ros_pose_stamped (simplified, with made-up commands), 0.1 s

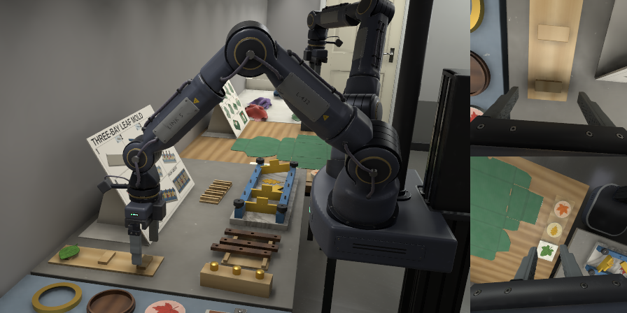R 203 -642 313, 0 0 -100, -42 91 0, 36. L 536 284 49, 0 0 -100, 1 -100 0, 96. Base. Camera 187 1147 570, 16 -94 -31, -98 -18 3
right_pose: {position: {x: 0.2032, y: -0.6419, z: 0.3128}, orientation: {x: 0.215, y: -0.977, z: 0.000, w: 0.001}}
right_gripper: {position: 0.0360}
left_pose: {position: {x: 0.5359, y: 0.2838, z: 0.0493}, orientation: {x: -1.000, y: -0.006, z: 0.000, w: 0.001}}
left_gripper: {position: 0.0961}
base: {forward: 0.0000, left: 0.0000, turn_left: 0.000}

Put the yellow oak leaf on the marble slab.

right_pose: {position: {x: 0.2033, y: -0.6417, z: 0.3129}, orientation: {x: 0.215, y: -0.977, z: 0.000, w: 0.001}}
left_pose: {position: {x: 0.5362, y: 0.2838, z: 0.0426}, orientation: {x: -1.000, y: -0.006, z: 0.000, w: 0.001}}
base: {forward: 0.0000, left: 0.0001, turn_left: 0.000}
